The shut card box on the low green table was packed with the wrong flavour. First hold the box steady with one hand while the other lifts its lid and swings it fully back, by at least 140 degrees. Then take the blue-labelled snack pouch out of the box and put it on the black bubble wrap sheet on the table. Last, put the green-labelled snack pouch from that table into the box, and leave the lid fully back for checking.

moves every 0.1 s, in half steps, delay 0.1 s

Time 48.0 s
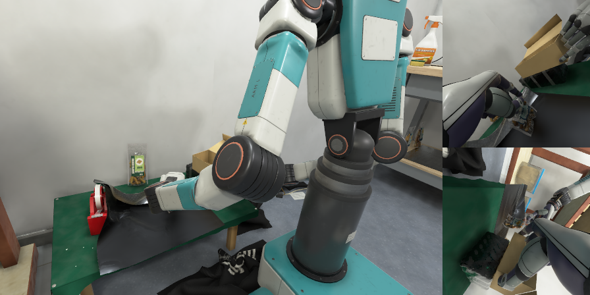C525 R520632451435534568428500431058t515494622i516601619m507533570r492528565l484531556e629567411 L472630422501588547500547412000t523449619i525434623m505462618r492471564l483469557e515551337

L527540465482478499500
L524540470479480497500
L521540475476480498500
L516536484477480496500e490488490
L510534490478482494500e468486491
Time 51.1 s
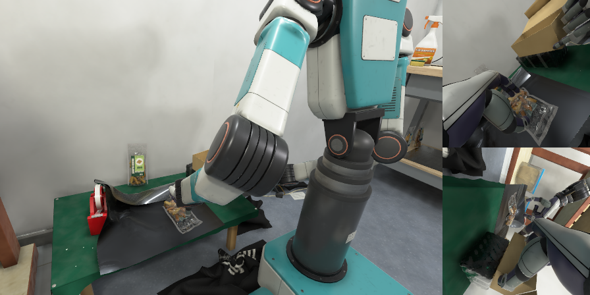C525 R520632451434534568428500431058t515494622i516601619m507533570r492528565l484531556e629567411 L477633414493597524527525407054t515487622i524418623m507417623r492469579l482468570e511540326

L479440516522508506500
L483452513518506505500
L488468509512504502500
L493484505508502502500
hold
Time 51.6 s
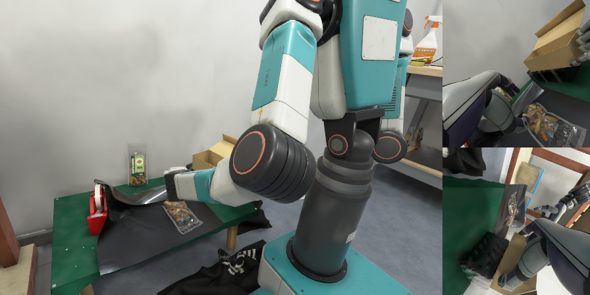C525 R520632451435534568428500431058t515494622i516601619m507533570r492528565l484531556e629567411 L473621418491592539520540411054t515487622i524418623m507417623r492469579l482468570e521542325

hold
hold
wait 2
L492494518500498504500
L482486536500494509500
L471480555501492514500
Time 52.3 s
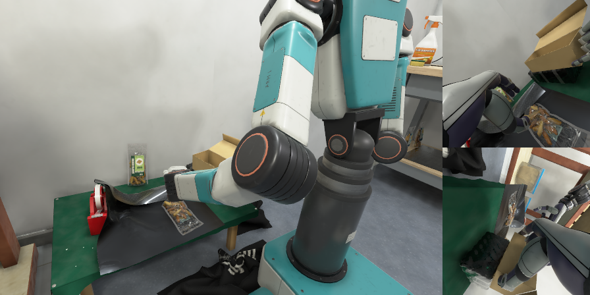C525 R520632451435534568428500431058t515494622i516601619m507533570r492528565l484531556e629567411 L472620420489591540520541411054t515487622i524418623m507417623r492469579l482468570e522543326

L463478569501492519500
L456474581502490522500
L456472586502490522500
L455478587501490523500e398494550
L454490586498490524500
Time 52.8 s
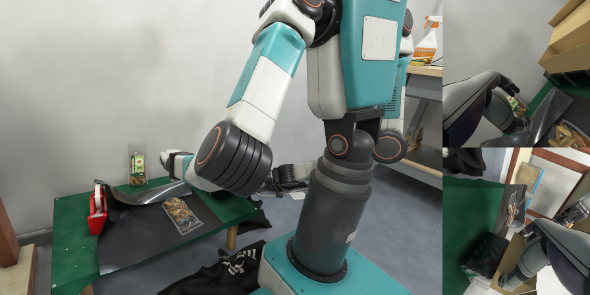C525 R520632451435534568428500431058t515494622i516601619m507533570r492528565l484531556e629567411 L461614439470587539520546413054t515487622i524418623m507417623r492469579l482468570e504544333

L454506586493490524500
L454518586491492525500
L454524585491492525500
L457526584489492524500
L459526580490494522500
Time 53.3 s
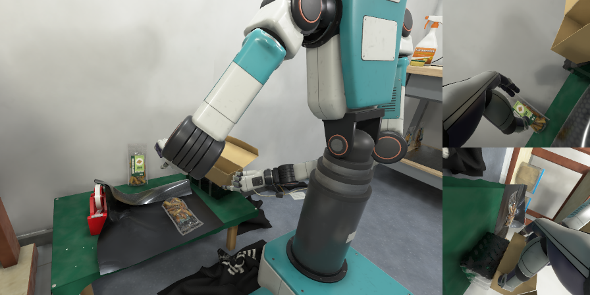C525 R520632451434534568428500430058t515494622i516601619m507533570r492528565l484531556e629567411 L446616463447579530517545412054t515487622i524418623m507417623r492469579l482468570e490551355

L463522573492496518500e504532590
L473516556494496515500e502520570
L484510537494496510500
L495506518
L497500505
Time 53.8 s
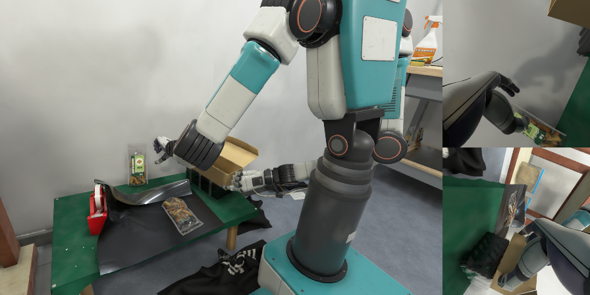C525 R520632451435534568428500431058t515494622i516601619m507533570r492528565l484531556e629567411 L437622480433572521514540410054t515487622i524418623m507417623r492469579l482468570e491559377

L498500496
L500500496
L498502499
L487512502502500501500
L475522504
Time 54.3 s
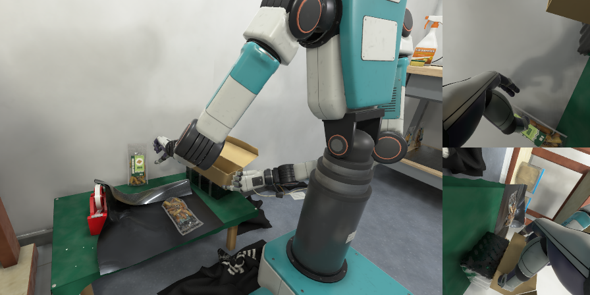C525 R520632451435534568428500431058t515494622i516601619m507533570r492528565l484531556e629567411 L437622481433571521515540410054t515487622i524418623m507417623r492469579l482468570e491559378

L472526505
L471522502502502501500
L474514497
L475506491500500500500
L476504489
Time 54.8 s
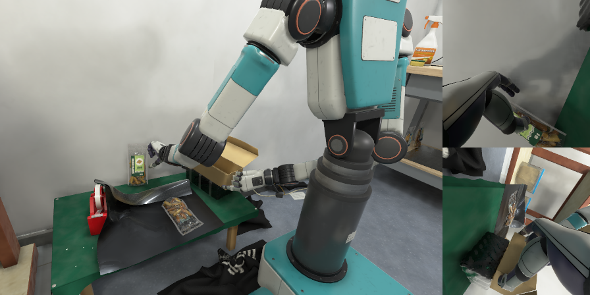C525 R520632451435534568428500431058t515494622i516601619m507533570r492528565l484531556e629567411 L429628481433571523513542410054t515487622i524418623m507417623r492469579l482468570e492561384

L479504488
L484500488
L489498487498498499500
L495496484497498498500
L503494483497498498500
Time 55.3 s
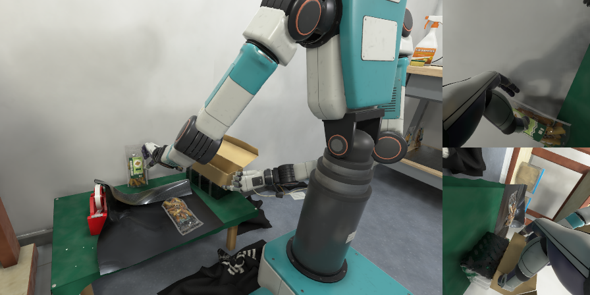C525 R520632451435534568428500431058t515494622i516601619m507533570r492528565l484531556e629567411 L424629478433571521514541410054t515487622i524418623m507417623r492469579l482468570e489559384

L505494482497496498500
L505494482497496498500
L507494483497498498500
L509494484496498500500
L507492483496496500500
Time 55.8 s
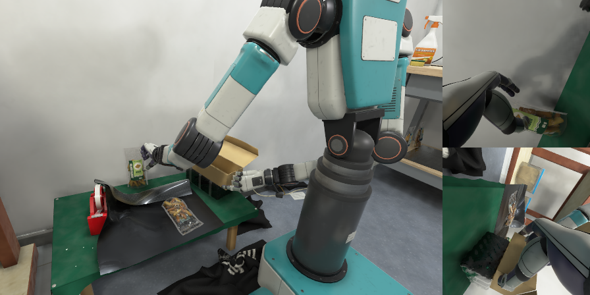C525 R520632451435534568428500431058t515494622i516601619m507533570r492528565l484531556e629567411 L425628473434573517517537409054t515487622i524418623m507417623r492469579l482468570e490559378

L507494483
L503498490498498499500
L501500498
L502498501
hold
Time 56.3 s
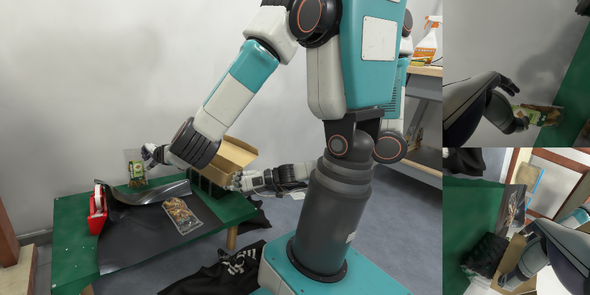C525 R520632451435534568428500431058t515494622i516601619m507533570r492528565l484531556e629567411 L427627470434574514520535408054t515487622i524418623m507417623r492469579l482468570e488557375

L500496500501502498500t500498500i500503500m500501500
L498484499502504497500t500495500i500506500m500505500
L494470499506506494500i500506500
L490466497509508489500i500505500m500505500
L488470498509510484500i500505500m500505500
